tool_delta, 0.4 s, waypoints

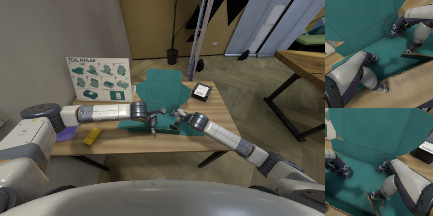R 70 594 370, -47 88 5, 9 0 100, 74, tips 15 2 125, 21 90 126, 4 92 125, -13 93 121, -27 94 107. L -45 586 313, 19 93 -31, -5 -31 -95, 88, tips 15 4 125, 21 -98 125, 4 -100 125, -12 -100 122, -27 -98 106. Base. Head 0 52. Camera 1401, 0 79 62, 100 0 0

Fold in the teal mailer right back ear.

R494496498500500500502t502499499i500502499m500501500r500501500l500500501 L495500517492500499506t500500499i500500500m498489502r500497499l500498500 B500500500
